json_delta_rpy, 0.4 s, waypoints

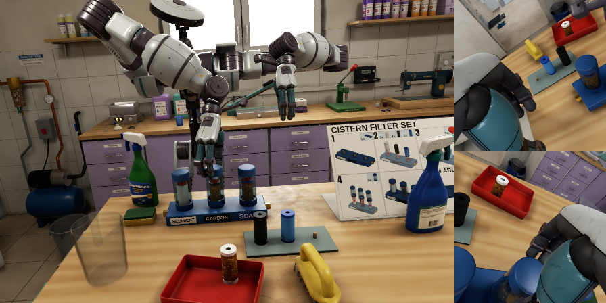R 666 116 168, 0 1 -100, 93 -36 -1, 63, tips 21 16 153, 30 99 155, 5 100 154. L 506 369 294, 0 -1 -100, -100 -2 0, 46, tips 21 -25 153, 30 -91 155, 6 -91 154. Base. Camera 1613 166 522, -95 0 -31, 2 100 -7

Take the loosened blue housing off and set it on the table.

{"right": {"position": {"x": 0.9, "y": -0.1, "z": -1.4}, "rotation": {"roll": -0.9, "pitch": -0.1, "yaw": -50.7}, "thumb": {"thumb_x": 0.1, "thumb_y": -0.1, "thumb_z": 0.0}, "middle": {"middle_x": 0.0, "middle_y": 0.3, "middle_z": -0.1}}, "left": {"position": {"x": 1.0, "y": -0.7, "z": 0.8}, "rotation": {"roll": 0.2, "pitch": 0.1, "yaw": -0.8}, "thumb": {"thumb_x": 0.2, "thumb_y": 0.6, "thumb_z": 0.0}, "index": {"index_x": 0.0, "index_y": -0.3, "index_z": 0.0}, "middle": {"middle_x": -0.9, "middle_y": -0.2, "middle_z": -0.1}}, "base": {"forward": -0.1, "left": -0.7, "turn_left": 0.0}}
